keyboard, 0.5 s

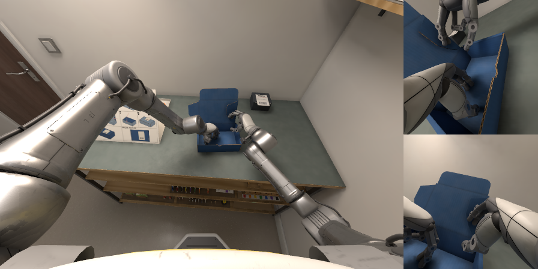R 165 595 574, -46 72 52, -1 -59 81, 50, tips 13 17 134, 25 85 136, 7 83 135, -11 43 71. L 51 683 519, 0 100 0, -69 0 -72, 47, tips 14 -21 133, 26 -86 135, 6 -82 135, -11 -44 70. Base. Head 0 50. Camera 701, 0 77 64, 100 0 0

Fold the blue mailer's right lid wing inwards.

R> d53 r7 s39 k14 q4 l1 middle 0 -1 0 L> z3
